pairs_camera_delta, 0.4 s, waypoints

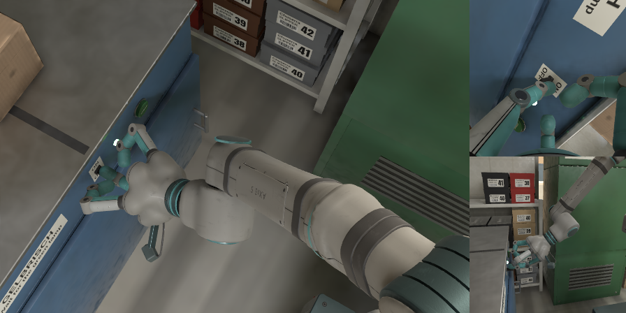R -221 29 1047, -74 -18 65, -47 -54 -70, 21, tips 0 4 176, 25 14 132, -25 14 132. Camera 1695, 4 -34 -94

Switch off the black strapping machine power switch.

position x=+0 y=+3 z=+9 rotation rx=+0.0 ry=+0.0 rz=+0.1 grip=-1 thumb thumb_x=+0 thumb_y=-7 thumb_z=+4 index index_x=+0 index_y=+0 index_z=+1 middle middle_x=+0 middle_y=+0 middle_z=+0
